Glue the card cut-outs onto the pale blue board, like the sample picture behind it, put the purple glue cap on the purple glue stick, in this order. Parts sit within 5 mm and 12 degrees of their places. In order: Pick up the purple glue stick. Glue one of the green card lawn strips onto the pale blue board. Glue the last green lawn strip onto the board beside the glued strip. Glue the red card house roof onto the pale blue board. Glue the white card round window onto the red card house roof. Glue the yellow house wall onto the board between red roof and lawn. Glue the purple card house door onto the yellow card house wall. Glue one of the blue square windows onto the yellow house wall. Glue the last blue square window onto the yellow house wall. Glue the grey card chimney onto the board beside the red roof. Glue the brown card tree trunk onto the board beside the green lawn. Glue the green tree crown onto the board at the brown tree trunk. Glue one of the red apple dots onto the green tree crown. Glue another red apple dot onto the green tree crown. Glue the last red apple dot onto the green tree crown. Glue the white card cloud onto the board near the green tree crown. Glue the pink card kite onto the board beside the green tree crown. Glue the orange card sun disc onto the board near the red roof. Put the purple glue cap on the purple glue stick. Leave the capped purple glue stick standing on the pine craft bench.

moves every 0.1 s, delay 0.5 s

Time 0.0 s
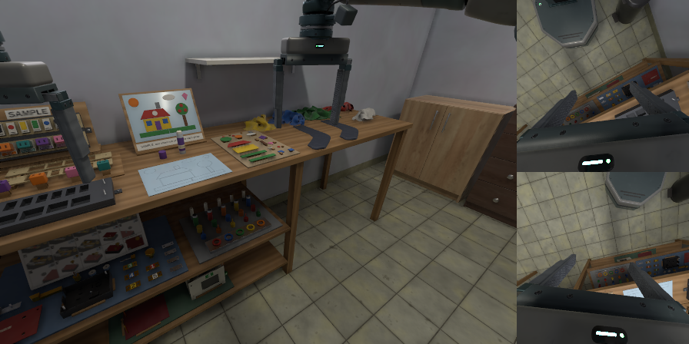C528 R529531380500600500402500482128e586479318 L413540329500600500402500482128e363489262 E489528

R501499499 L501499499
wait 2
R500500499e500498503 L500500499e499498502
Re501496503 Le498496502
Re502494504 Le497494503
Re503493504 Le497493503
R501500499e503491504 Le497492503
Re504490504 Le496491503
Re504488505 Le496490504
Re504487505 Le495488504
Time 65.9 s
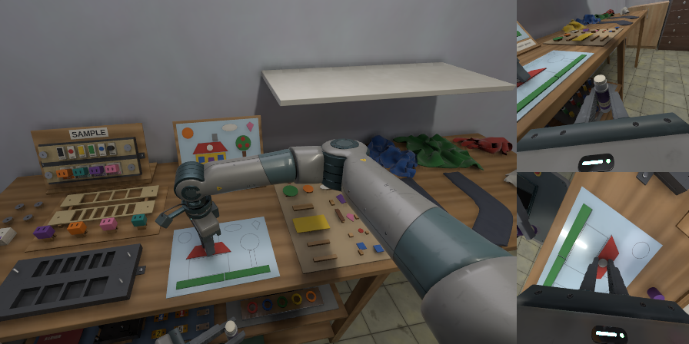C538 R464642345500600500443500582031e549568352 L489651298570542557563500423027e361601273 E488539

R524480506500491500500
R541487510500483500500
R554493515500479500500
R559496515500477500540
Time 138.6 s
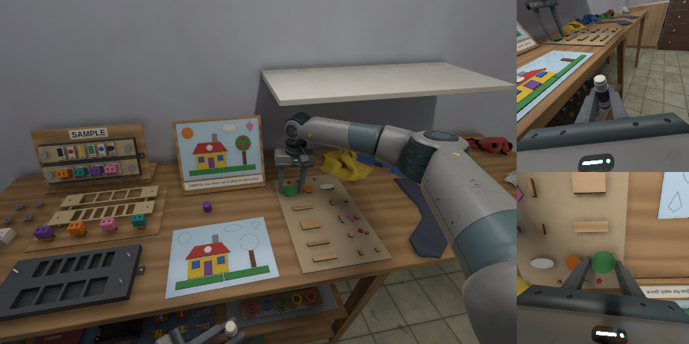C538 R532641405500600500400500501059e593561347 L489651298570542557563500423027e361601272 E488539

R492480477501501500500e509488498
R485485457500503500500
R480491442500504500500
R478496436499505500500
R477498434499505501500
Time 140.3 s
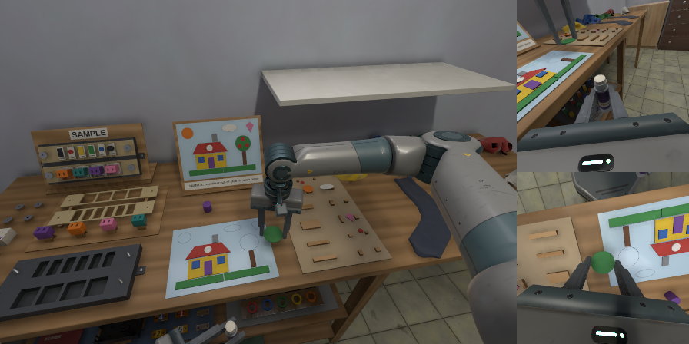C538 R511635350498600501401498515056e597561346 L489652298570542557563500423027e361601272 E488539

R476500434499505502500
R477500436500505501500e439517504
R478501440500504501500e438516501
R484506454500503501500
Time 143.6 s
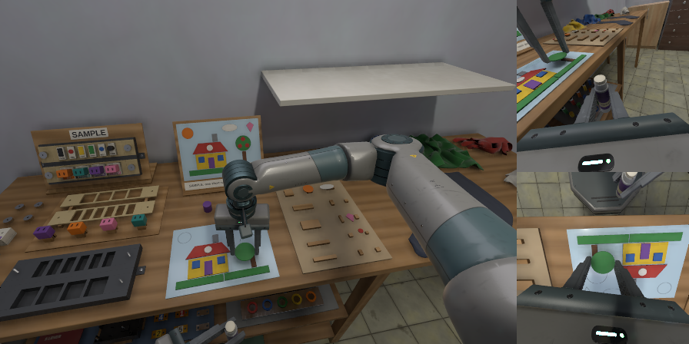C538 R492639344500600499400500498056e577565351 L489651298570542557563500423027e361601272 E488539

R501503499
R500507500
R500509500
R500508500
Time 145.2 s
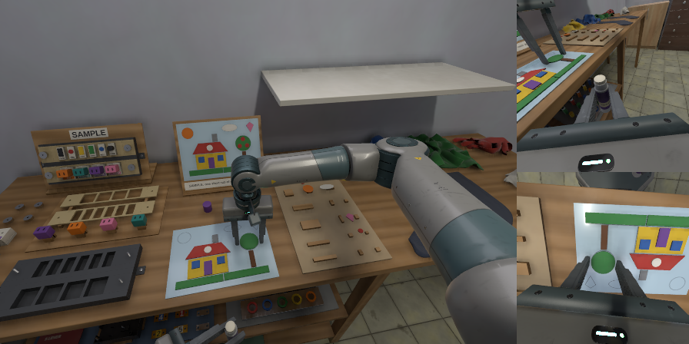C538 R494643353500600500400500492062e579567351 L489652298570542557563500423027e361601273 E488539

R530491550500511500500
R534494556500512500492e521491496
R534495557500513500500e516491497
R533495557501513500492
R533495556501513500492
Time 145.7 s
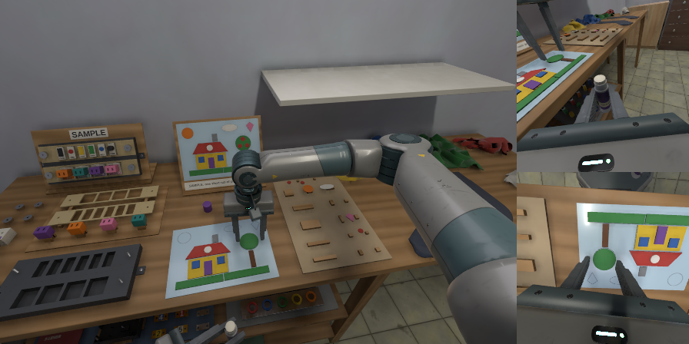C538 R495639355500600500400500493062e580564351 L489651298570542557563500423027e361601272 E488539

R533496557501512500492
R533498557501512500492
R533499557501512500492
R533501556501513500492
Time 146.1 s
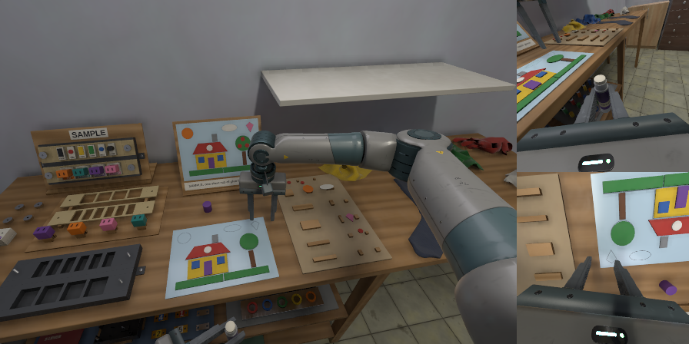C538 R506637373500600499400500507054e587561349 L489652298570542557563500423027e361601272 E488539

R533503556501512500492
R531504552501511500494
R527503545501510499500
R518501530501507499500
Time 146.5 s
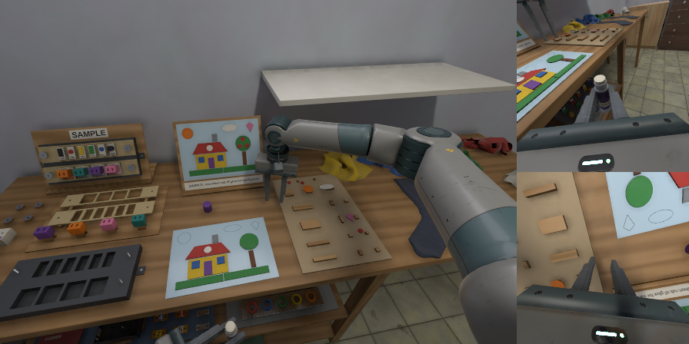C538 R517636392500600499402500521038e590560349 L489652298570542557563500423027e361601272 E488539

hold
hold
hold
hold
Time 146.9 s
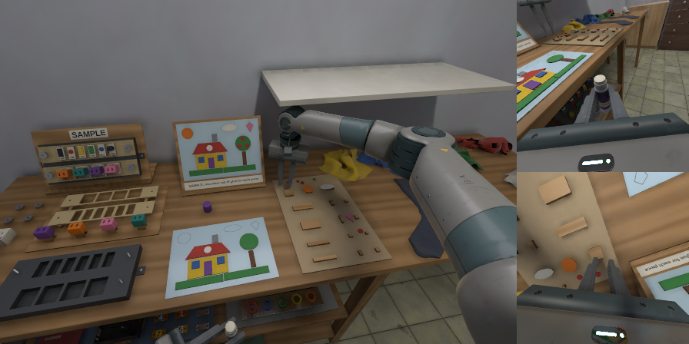C538 R528637411499600499406500535024e586560350 L489652298570542557563500423027e361601272 E488539

R499507499
R499514499
R499516499
R499511500
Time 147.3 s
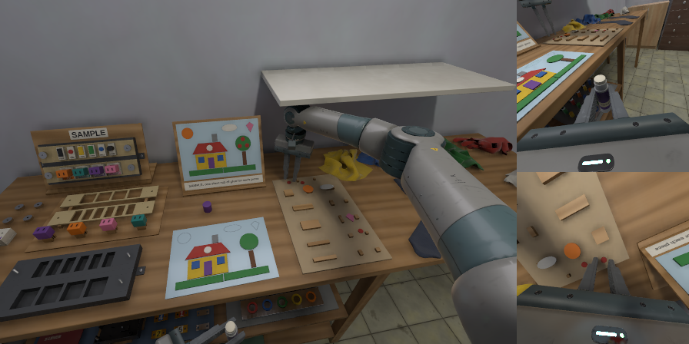C538 R533638419500600499409500541024e583560351 L489652298570542557563500423027e361601272 E488539

hold
hold
hold
R501499498500500500492
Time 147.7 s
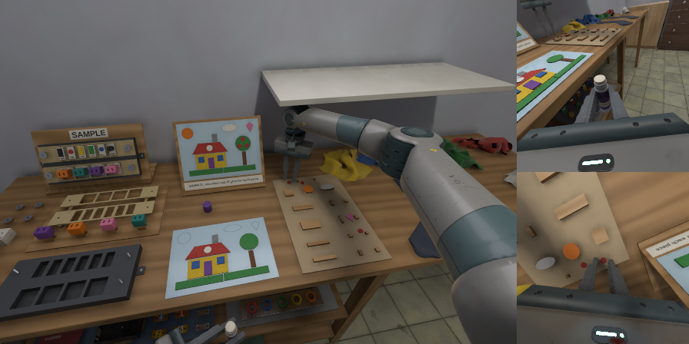C538 R533640419500600500409500541024e582561351 L489652298570542557563500423027e361601272 E488539

hold
R501499499500500500492
R500499499500500500493
hold
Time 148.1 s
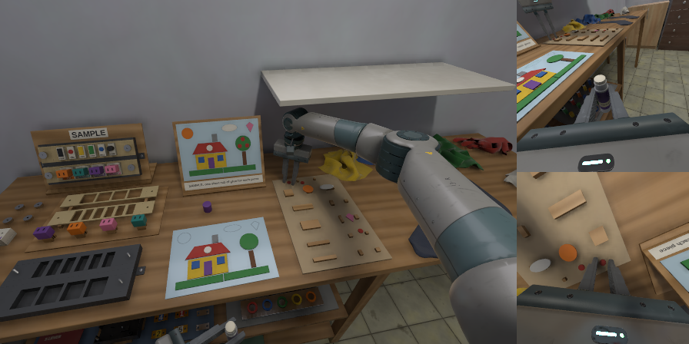C538 R532643419500600500409500541024e581563351 L489652298570542557563500423027e361601272 E488539

hold
R500494498500500500494
R500484497
R496479485500501500500
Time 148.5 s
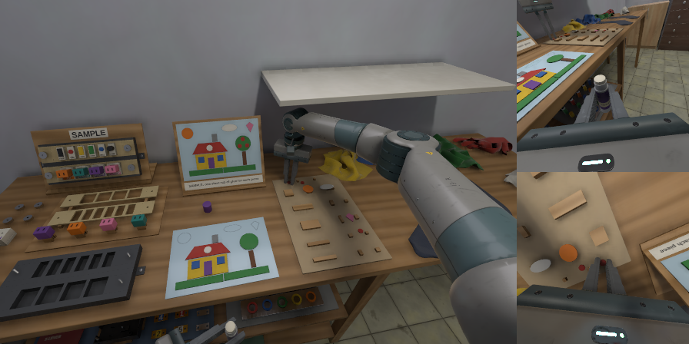C538 R532643419500600500409500541015e581563350 L489652298570542557563500423027e361601272 E488539

R489482465500502500500
R482488447500503500500
R479492437500503500500
R477494433499503501500
R476496432499503501500
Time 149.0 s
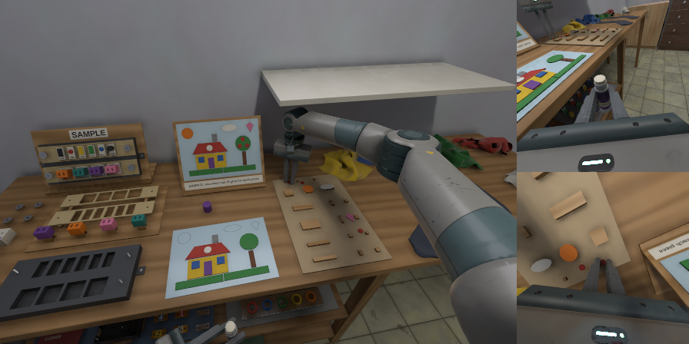C538 R532641419500600499409500541015e582562350 L489652298570542557563500423027e361601272 E488539

R476498431499504501500
R477499432499504501500
R476499432499504501500e502502499
R476499432499504501500
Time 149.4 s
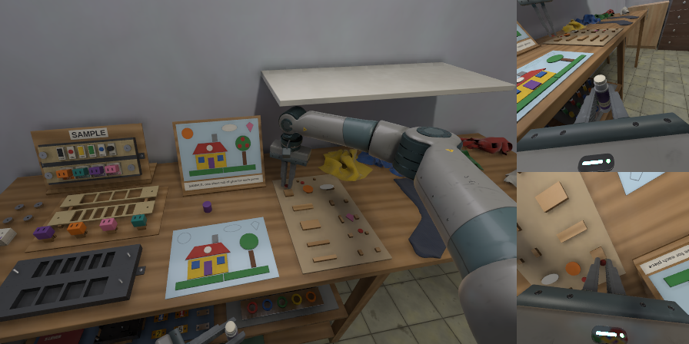C538 R527636405501600501410500543015e590560348 L489652298570542557563500423027e361601272 E488539

R476499432500504501500
R476499432500503501500
R476500432500503502500
R476500433500503502500
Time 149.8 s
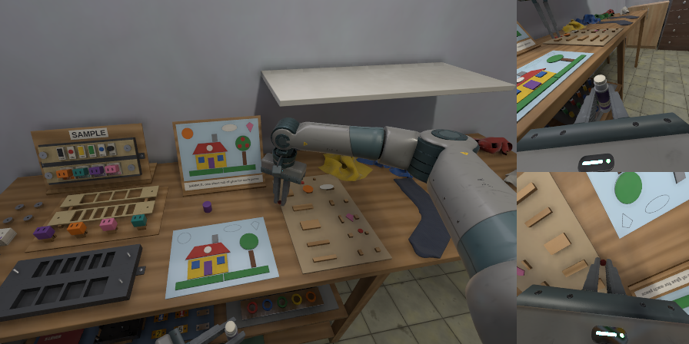C538 R519635383500600501412499547015e596560346 L489652298570542557563500423027e361601272 E488539

R476500433499504501500
R476499433499504501500
R476499433500504501500e463510508
R477499433500503501500e459510508
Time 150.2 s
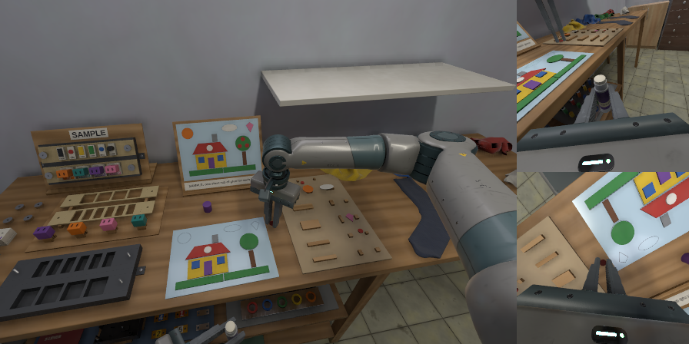C538 R511635360499600502414498551015e595561347 L489652298570542557563500423027e361601272 E488539

R477500433500503501500
R477500433500503501500
R477500434500504501500
R477499435500504501500
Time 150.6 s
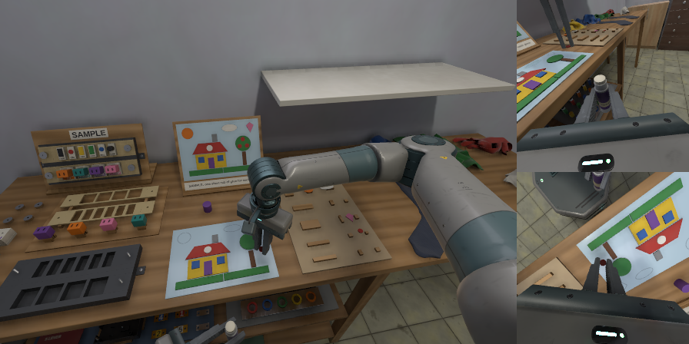C538 R502635338497600502416497554015e588565349 L489652298570542557563500423027e361601272 E488539

R481502445500503501500
R487507461
R494509479
R498507490
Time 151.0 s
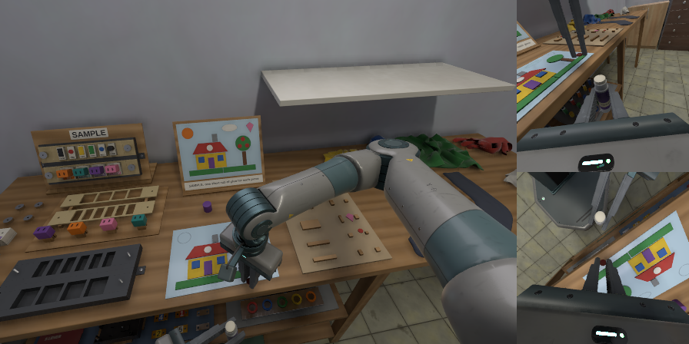C538 R494635316496600503418495558015e572569351 L489652298570542557563500423027e361601273 E488539

hold
hold
hold
R499500500499500499500
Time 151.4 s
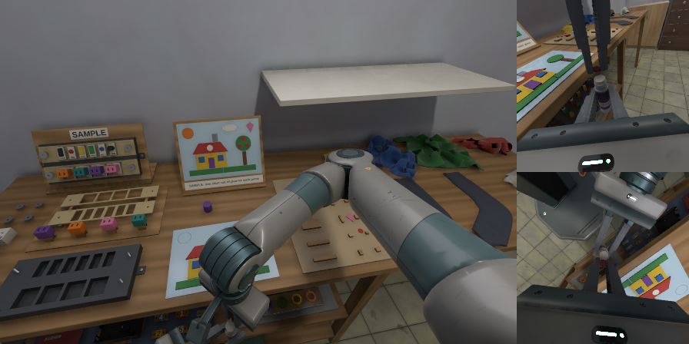C538 R487636297496600504421494561015e553575351 L489652298570542557563500423027e362601273 E488539

R497500502498500498500
R495499504497500497500
R495498505497500497500
R497494510
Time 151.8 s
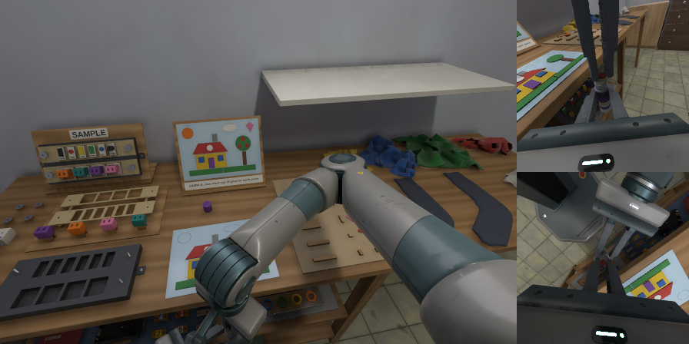C538 R486638295496600504421494561015e550577350 L489652298570542557563500423027e361601272 E488539

R500490517499501499500
R506490532500502500500
R512494547500503500500
R516499558500503500500
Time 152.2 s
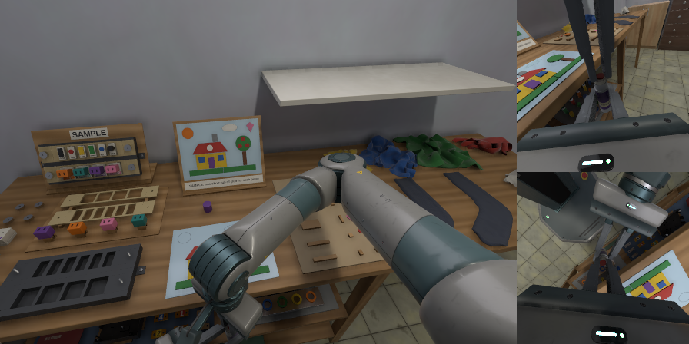C538 R485638295498600501421498561015e550577350 L489652298570542557563500423027e361601273 E488539

R518502563500503500500
R518504563501503500500e546488499
R518506563501503500500
R517507563501504500500
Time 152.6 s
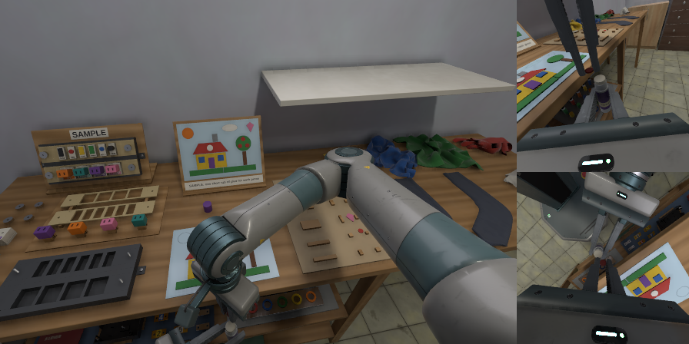C538 R486635303500600500421500562015e553573351 L489651298570542557563500423027e362601273 E488539

R517508562501504500500
R516508558501504500500
R514508551
R509505534
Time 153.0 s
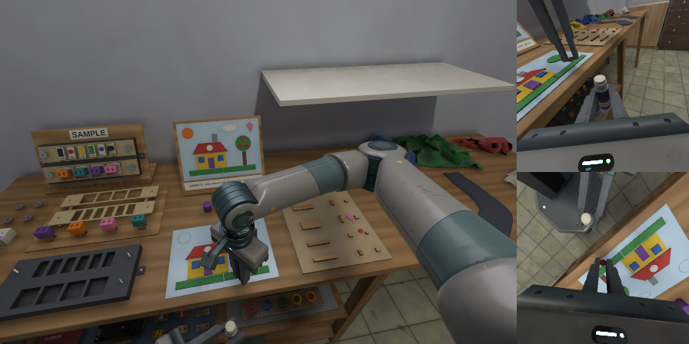C538 R491636324500600499424501565015e569570352 L489652298570542557563500423027e361601272 E488539

R505502517
hold
hold
hold
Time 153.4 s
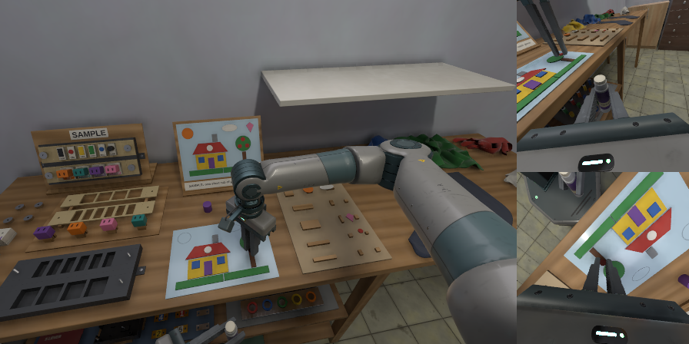C538 R497639344500600499427501568015e580568350 L489652298570542557563500423027e361601272 E488539

R500502499
R500505500
R500506499
R500505499
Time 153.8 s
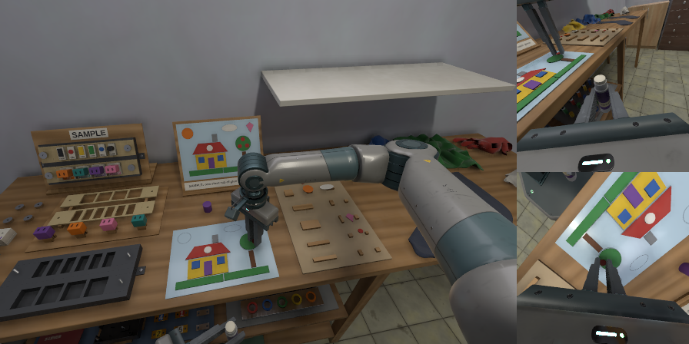C538 R498641351500600500427500568015e583568350 L489652298570542557563500423027e361601272 E488539

R500503499
hold
hold
R500500499500500500510
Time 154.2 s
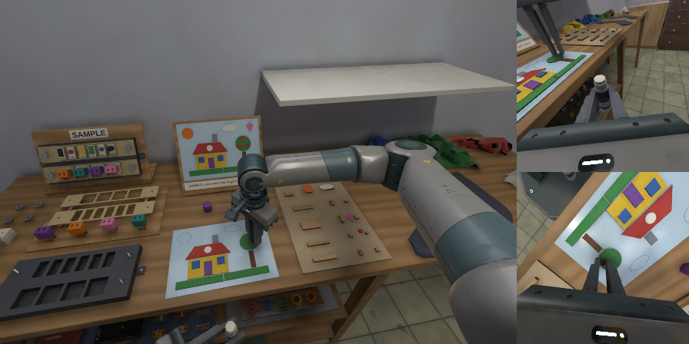C538 R498642351500600500427500568015e583568350 L489652298570542557563500423027e361601272 E488539

R500500499500500500506
hold
hold
R501498499
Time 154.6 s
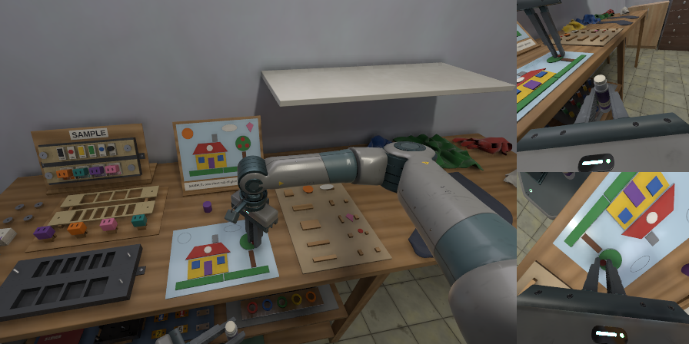C538 R498643351500600500427500568015e583569349 L489652298570542557563500423027e361601272 E488539

R504489499500501501500
R511480500500503500500
R530479503500507500500
R550486506500512500500
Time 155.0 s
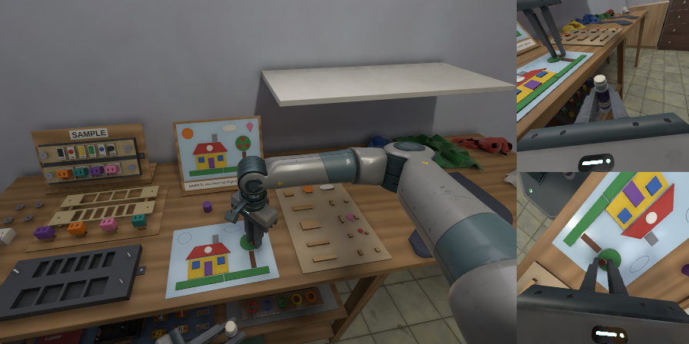C538 R498643351500600500427500568021e582569349 L489652298570542557563500423027e361601272 E488539

R565493508500516500500
R571497508500517500504
R572497508500517500500e564490471
R572497508500517500500
R572497508500518500500
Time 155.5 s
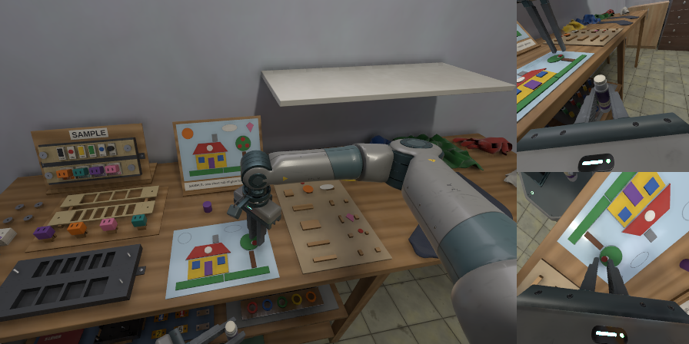C538 R501638351500600500429500571021e586566349 L489652298570542557563500423027e361601272 E488539

R571497508500518500500
R572498508500518499500
R571499508500517499500
R571500508500517499500
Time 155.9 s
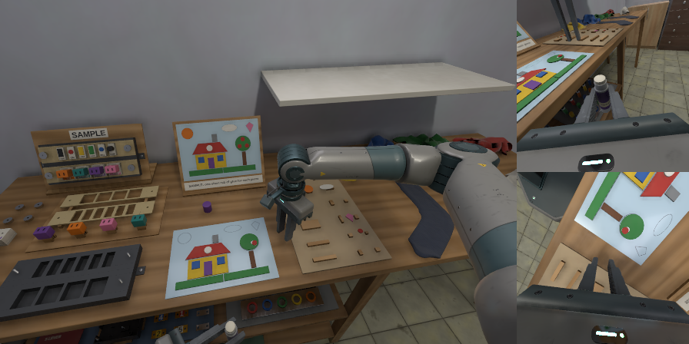C538 R524637354500600500444500583025e608564341 L489652298570542557563500423027e361601272 E488539

R570500508500517500500
R566501507500516500500
R559501506500514499500
R539501504500509499500
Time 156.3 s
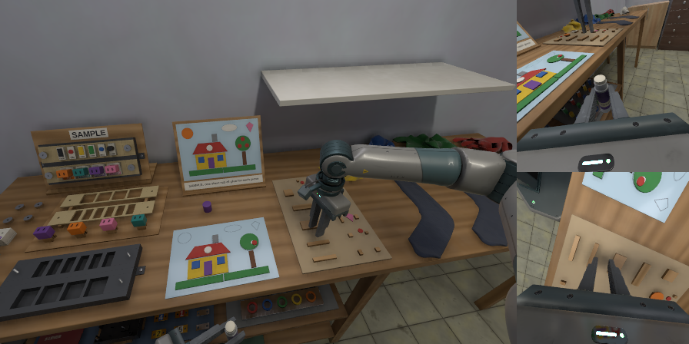C538 R548636357499600500462500593025e628561327 L489651298570542557563500423027e361601273 E488539

R520500502500505499500
R505499500
hold
hold
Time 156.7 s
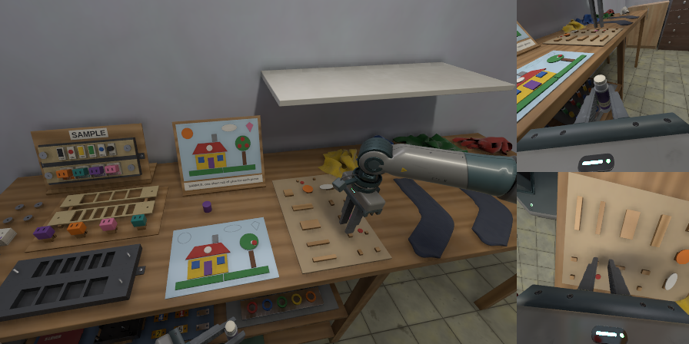C538 R572636360499600500482500598025e642559312 L489652298570542557563500423027e361601273 E488539

hold
hold
hold
R498499499
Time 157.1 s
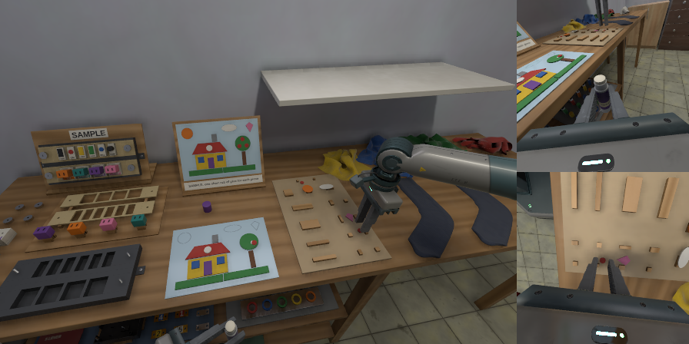C538 R582637361500600500490500599025e646558307 L489652298570542557563500423027e361601273 E488539

hold
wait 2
R500508499e499499502
R500517499
R500518499
